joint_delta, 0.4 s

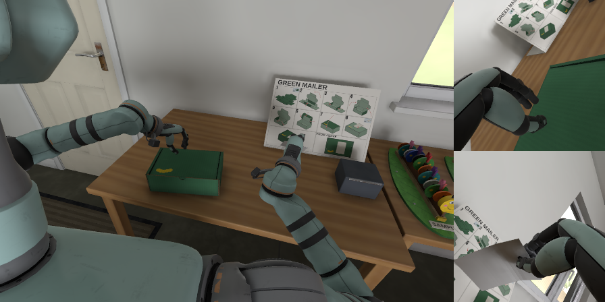R joints 25 46 -12 124 -18 -75 90, 589 -347 956, 82 -36 -44, 40 -18 90, 0, tips 13 35 104, 18 43 105, 4 44 105. L joints 76 44 -50 104 70 -74 59, 591 21 897, 14 -15 -98, -80 56 -20, 20, tips 13 -22 104, 18 -53 105, 4 -55 105. Torso joints 155. Base. Camera 10 -191 1323, 81 8 -58, 12 -99 3

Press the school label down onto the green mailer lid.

R575377383510443405464500t501509497i499495498m499498499 L480518532397655649132488t500495500i500506500m500508500 B500500500
